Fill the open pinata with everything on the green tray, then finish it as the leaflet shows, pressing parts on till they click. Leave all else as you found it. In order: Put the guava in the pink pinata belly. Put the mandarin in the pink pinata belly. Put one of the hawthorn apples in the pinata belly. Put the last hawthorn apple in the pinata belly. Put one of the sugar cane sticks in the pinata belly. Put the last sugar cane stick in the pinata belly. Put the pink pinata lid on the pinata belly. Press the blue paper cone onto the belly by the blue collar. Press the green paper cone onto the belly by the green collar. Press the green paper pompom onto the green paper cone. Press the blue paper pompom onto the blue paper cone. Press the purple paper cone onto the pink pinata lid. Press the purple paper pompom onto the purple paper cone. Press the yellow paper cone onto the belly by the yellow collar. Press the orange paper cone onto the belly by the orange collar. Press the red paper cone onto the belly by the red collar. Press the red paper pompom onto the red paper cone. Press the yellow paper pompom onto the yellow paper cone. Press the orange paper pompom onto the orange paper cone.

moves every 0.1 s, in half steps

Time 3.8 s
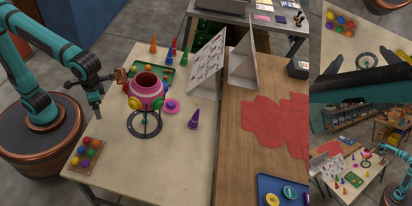C550 R444675387500600500467500594110

R498498501500500500487
R497494511499502498500
R497488528501504498480
R496478557502506493500
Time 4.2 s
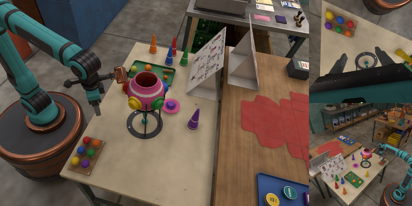C550 R444674389501600500468500595084

R495472586504510491487
R500468612505512488500
R507468630507514488487
R524476640508516490500
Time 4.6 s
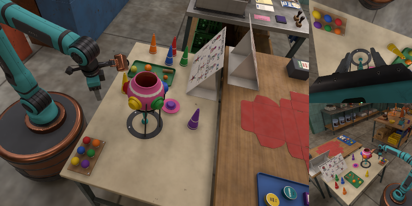C550 R445670406506600502474500597058

R539488643506516492500
R556504638505516495500
R569516631503516497500
R578528625503514497500
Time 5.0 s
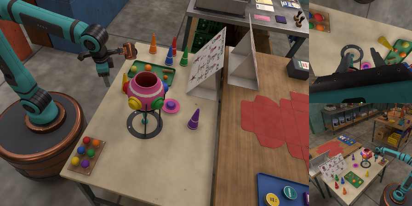C550 R454670426509600503483499598058

R582536619502514499500
R584544617502512499500
R581548615500512500500
R578554616499510502500
